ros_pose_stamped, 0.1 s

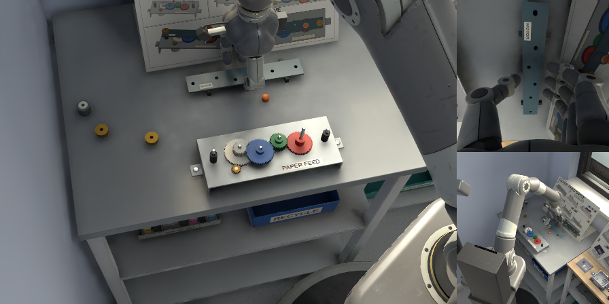R 610 -123 40, 4 -2 -100, 84 -54 4, 46, tips 0 -36 176, 30 33 178, 0 33 178, -30 33 178. Base. Camera 144 446 1004, 32 -37 -87, -71 -70 4
pose: {position: {x: 0.6096, y: -0.1227, z: 0.0398}, orientation: {x: 0.877, y: 0.480, z: 0.011, w: 0.019}}
gripper: {position: 0.0455}
thumb: {thumb_x: 0.0000, thumb_y: -0.0357, thumb_z: 0.1759}
index: {index_x: 0.0303, index_y: 0.0331, index_z: 0.1780}
middle: {middle_x: 0.0000, middle_y: 0.0331, middle_z: 0.1778}
ring: {ring_x: -0.0303, ring_y: 0.0330, ring_z: 0.1777}
base: {forward: 0.0000, left: 0.0000, turn_left: 0.000}

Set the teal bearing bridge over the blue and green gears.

pose: {position: {x: 0.6110, y: -0.1232, z: 0.0257}, orientation: {x: 0.877, y: 0.479, z: 0.012, w: 0.020}}
gripper: {position: 0.0405}
thumb: {thumb_x: 0.0000, thumb_y: -0.0317, thumb_z: 0.1759}
index: {index_x: 0.0303, index_y: 0.0291, index_z: 0.1780}
middle: {middle_x: 0.0000, middle_y: 0.0291, middle_z: 0.1778}
ring: {ring_x: -0.0303, ring_y: 0.0290, ring_z: 0.1777}
